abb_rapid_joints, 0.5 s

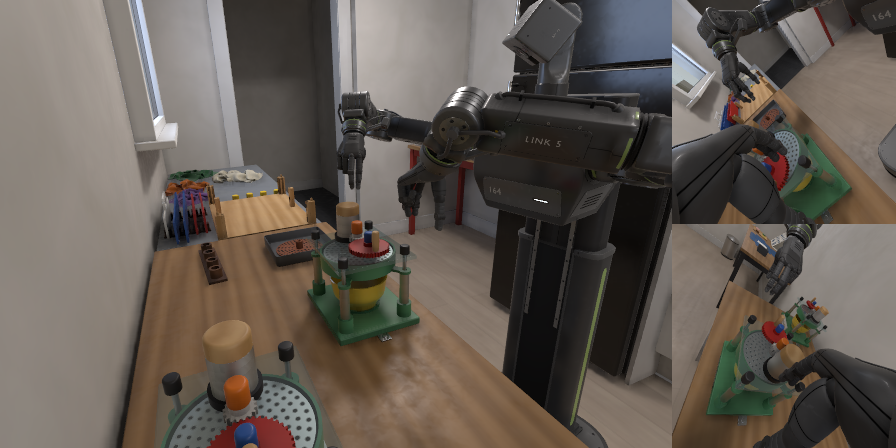R joints 119 84 -98 127 107 -67 -4, 404 -257 262, 1 0 -100, 67 74 0, 68, tips 12 -2 104, 20 77 108, 5 81 105, -8 34 55, -18 33 50. L joints 102 37 -88 98 124 -69 -41, 461 39 257, 1 0 -100, 17 99 0, 70, tips 12 2 104, 20 -81 105, 5 -81 105, -8 -34 56, -18 -33 49. Torso joints 693. Base. Camera 917 503 480, -48 -81 -34, -85 52 -5
T_ROB_R: MoveAbsJ [118.9,83.9,-98.2,126.8,106.7,-67.3,-3.5], vmax, fine, tool0;
T_ROB_R: g_MoveTo 68.1;
T_ROB_R: Set_thumb [12.4,-1.6,104.4];
T_ROB_R: Set_index [19.6,77.2,107.5];
T_ROB_R: Set_middle [5.5,80.9,104.9];
T_ROB_R: Set_ring [-8.1,33.6,54.6];
T_ROB_R: Set_little [-17.9,33.4,49.6];
T_ROB_L: MoveAbsJ [102.0,37.4,-87.8,98.3,123.9,-68.6,-40.9], vmax, fine, tool0;
T_ROB_L: g_MoveTo 70.3;
T_ROB_L: Set_thumb [12.5,2.1,104.3];
T_ROB_L: Set_index [19.8,-80.7,105.2];
T_ROB_L: Set_middle [5.3,-81.0,104.8];
T_ROB_L: Set_ring [-8.1,-33.7,55.7];
T_ROB_L: Set_little [-18.2,-32.9,48.5];
Set_torso [693.0];
Set_base [0.0,0.0,0.0];

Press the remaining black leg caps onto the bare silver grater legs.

T_ROB_R: MoveAbsJ [120.9,81.8,-96.1,109.0,113.7,-76.2,-17.8], vmax, fine, tool0;
T_ROB_R: g_MoveTo 68.5;
T_ROB_R: Set_thumb [12.4,-1.8,104.3];
T_ROB_R: Set_index [20.3,81.2,105.2];
T_ROB_R: Set_middle [5.5,81.0,104.9];
T_ROB_R: Set_ring [-8.8,34.0,55.1];
T_ROB_R: Set_little [-17.9,32.4,50.4];
T_ROB_L: MoveAbsJ [110.2,43.0,-91.9,92.4,133.0,-76.5,-49.8], vmax, fine, tool0;
T_ROB_L: g_MoveTo 70.5;
T_ROB_L: Set_thumb [12.5,2.0,104.3];
T_ROB_L: Set_index [19.7,-80.8,105.1];
T_ROB_L: Set_middle [5.2,-80.7,104.8];
T_ROB_L: Set_ring [-8.1,-33.7,55.8];
T_ROB_L: Set_little [-18.2,-33.0,50.2];
Set_base [0.3,-0.1,0.0];
